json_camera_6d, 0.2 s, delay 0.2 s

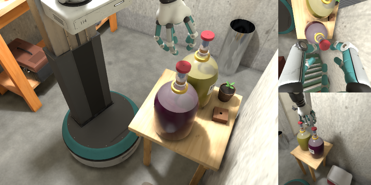R 129 -157 746, 28 74 61, 20 58 -79, 60, tips 0 -38 147, 36 -12 147, 22 31 146, -22 31 146, -36 -11 147. Base. Camera 964, -1 -62 -78
{"arm": {"position": [0.129, -0.157, 0.746], "rotation": [0.940, -0.340, -0.013, 0.199, 0.579, -0.791], "gripper": 0.060, "thumb": [0.000, -0.038, 0.147], "index": [0.036, -0.012, 0.147], "middle": [0.022, 0.031, 0.146], "ring": [-0.022, 0.031, 0.146], "little": [-0.036, -0.011, 0.147]}, "base": [0.000, 0.000, 0.000]}

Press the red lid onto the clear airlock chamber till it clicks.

{"arm": {"position": [0.115, -0.168, 0.747], "rotation": [0.904, -0.422, -0.072, 0.156, 0.481, -0.863], "gripper": 0.060, "thumb": [0.000, -0.038, 0.147], "index": [0.036, -0.012, 0.147], "middle": [0.022, 0.031, 0.147], "ring": [-0.022, 0.031, 0.147], "little": [-0.036, -0.012, 0.147]}, "base": [0.000, 0.000, 0.000]}
